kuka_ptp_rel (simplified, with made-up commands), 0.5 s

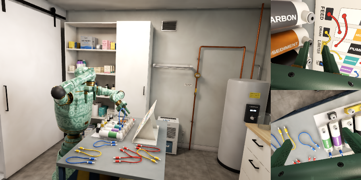R joints 131 54 -79 122 -108 141 -159, 344 -227 306, 0 0 -100, 0 100 0, 110. L joints 88 36 -82 124 69 -106 22, 545 105 122, 73 -6 -68, 68 -9 73, 29. Torso joints 274. Base. Camera 1085 -1408 642, -29 94 -17, 95 30 4

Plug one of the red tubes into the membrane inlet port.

L: PTP_REL {A1 -2.80, A2 5.52, A3 2.98, A4 2.42, A5 1.25, A6 -1.20, A7 16.76}
